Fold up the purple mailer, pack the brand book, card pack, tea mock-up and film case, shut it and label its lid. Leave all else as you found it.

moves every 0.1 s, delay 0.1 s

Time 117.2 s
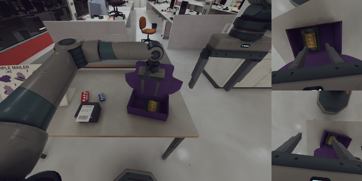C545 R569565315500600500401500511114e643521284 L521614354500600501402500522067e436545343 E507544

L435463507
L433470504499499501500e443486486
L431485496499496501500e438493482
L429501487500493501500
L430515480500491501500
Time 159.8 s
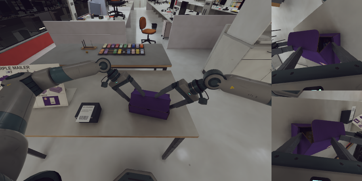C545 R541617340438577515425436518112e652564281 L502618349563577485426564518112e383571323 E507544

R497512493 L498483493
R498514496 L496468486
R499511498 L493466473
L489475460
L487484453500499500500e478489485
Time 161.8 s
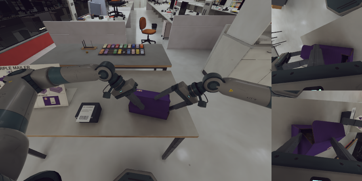C545 R540620339436576515426435516111e652566281 L512613326562577485425564518000e386569326 E507544

L509516516
L505516516
L503514515
L503512515
L503510514
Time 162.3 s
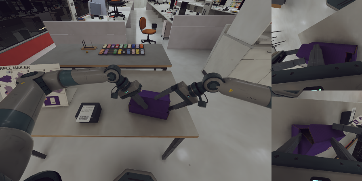C545 R540620339436576515426435516111e652566281 L517620333562577485425564518000e391574328 E507544

L503508513
R499506499499500500500 L502506511e504501502
R497508499498500495500 L501504506e501500501
R495511499497500490500 L500501500e499500500
R494512500497501486500 L499500495e497500499
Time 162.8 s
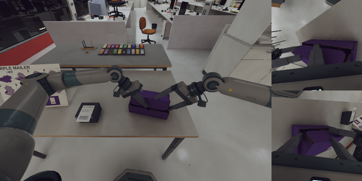C545 R540620339437576515426435517110e652565282 L518624338562577485425564518000e393575329 E507544

R494513500496501486500 L498499492
R494513500496500486500 L497498490
R495515499495500485500 L497498488
R494516499495500483500 L496496486
R494516499495500482500 L493492486
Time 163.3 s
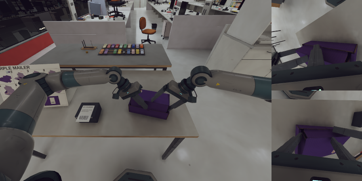C545 R538623340457590511413456520111e642559294 L517624335562577485425564518000e392575328 E507544

R495516499495500482500 L480481492
R496516499495500483500 L464471501
R496516499496500484500 L455463510
R497515499496500485500 L453460515
R498514499497500486500 L455458518
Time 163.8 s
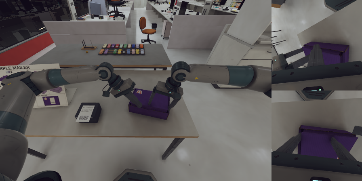C545 R536628340484599504404484522112e627554309 L506615333562577486425564518000e382570322 E507544

R498513499497500488500 L459461519e473477482
R498511499498500491500 L472473513e485486489
R499510499499501493500 Le494492496
Re490501506
R500507499500500500500 Le501502501
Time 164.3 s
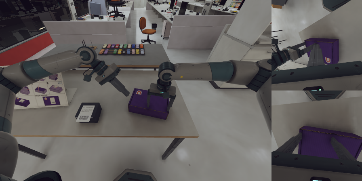C545 R536631340501600500403501522112e615551317 L491601339563577485426564518000e372562316 E507544

hold
hold
hold
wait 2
L501500500
L502500500
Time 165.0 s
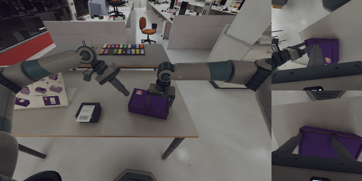C545 R536631340503600500403503522112e615551317 L491601340563577485425564518000e372562316 E507544

hold
hold
hold
R500485499e500488500 L484483495502498509530e500501501
R502463497 L467466489504496519500
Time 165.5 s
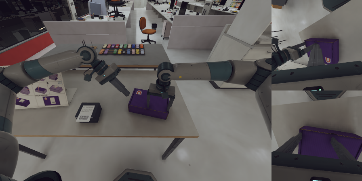C545 R536631340503600500403503522112e615551317 L491601340562577485425564518000e372562316 E507544

R513443489500499500500 L455454485505495525500
R525437478500498500500 L452451482505495527500e501427498
R535437473500497501500 L452450482505496528500e505425497
R537438472500496501500 L451448483505496529500e508430496
R538438472500496501500 L450447484505495529500
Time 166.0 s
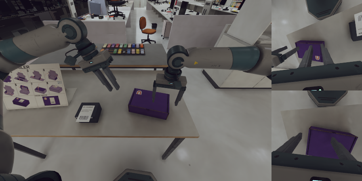C545 R543609334502600500402502520112e623537310 L473583334534594494407535515030e372542315 E507544

R536438472499496501500 L453452485504495527500
R536438472499496500500e530472462 L467466489503497519500
R536438471499496500500e527472461 L484483494
R537438472499497500500e525475460
R534441473499497500500e522480463
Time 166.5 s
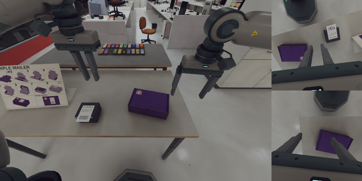C545 R558584323501600501401501515112e638524293 L456565328502600501401502511030e375523313 E507544

R524460481
R511480490
hold
hold
R500499499500500500500
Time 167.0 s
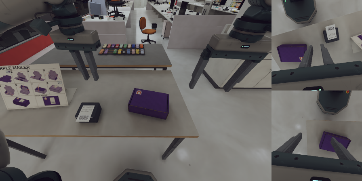C545 R569565315500600500401500511112e644518283 L456565328500600500401500511030e376523314 E507544

hold
R500499498
hold
hold
L499499499
